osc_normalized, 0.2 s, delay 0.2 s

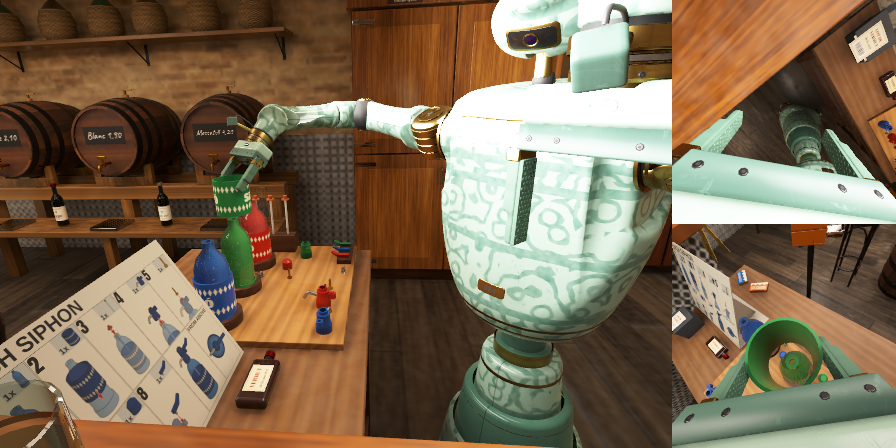R 462 -554 315, 69 13 -71, 18 -98 -1, 87. L 465 281 409, 0 0 -100, 0 -100 0, 110. Base. Camera 775 401 531, -52 -79 -33, -83 56 -4

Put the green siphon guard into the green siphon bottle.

[0.000, 0.003, -0.027, 0.000, 0.000, 0.000, -0.40, 0.000, 0.000, 0.000, 0.000, 0.000, 0.000, -1.00, 0.000, 0.000, 0.000]
